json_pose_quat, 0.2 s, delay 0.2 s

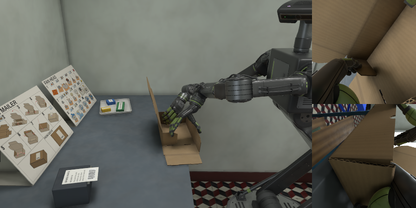R 613 -120 26, 74 5 -67, -6 100 1, 24, tips 15 27 124, 21 66 126, 5 66 125, -12 67 121, -28 69 110. L 522 89 56, -10 43 -90, -98 -18 2, 96, tips 15 21 118, 23 -116 119, 3 -115 120, -13 -115 117, -28 -112 97. Base. Camera 610 1115 605, 5 -93 -36, -100 -4 -2
{"right": {"position": [0.613, -0.120, 0.026], "rotation": [0.406, -0.027, 0.913, 0.015], "gripper": 0.024, "thumb": [0.015, 0.027, 0.124], "index": [0.021, 0.066, 0.126], "middle": [0.005, 0.066, 0.125], "ring": [-0.012, 0.067, 0.121], "little": [-0.028, 0.069, 0.110]}, "left": {"position": [0.522, 0.089, 0.056], "rotation": [0.135, -0.748, 0.624, 0.180], "gripper": 0.096, "thumb": [0.015, 0.021, 0.118], "index": [0.023, -0.116, 0.119], "middle": [0.003, -0.115, 0.120], "ring": [-0.013, -0.115, 0.117], "little": [-0.028, -0.112, 0.097]}, "base": [0.000, 0.000, 0.000]}

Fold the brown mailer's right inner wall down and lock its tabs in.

{"right": {"position": [0.612, -0.121, -0.003], "rotation": [0.421, -0.033, 0.906, 0.018], "thumb": [0.015, 0.027, 0.125], "index": [0.021, 0.067, 0.125], "middle": [0.005, 0.065, 0.125], "ring": [-0.012, 0.066, 0.121]}, "left": {"position": [0.520, 0.089, 0.051], "rotation": [0.128, -0.743, 0.628, 0.192], "index": [0.012, -0.105, 0.122], "middle": [0.018, -0.113, 0.120], "ring": [-0.012, -0.116, 0.116], "little": [-0.028, -0.113, 0.096]}}
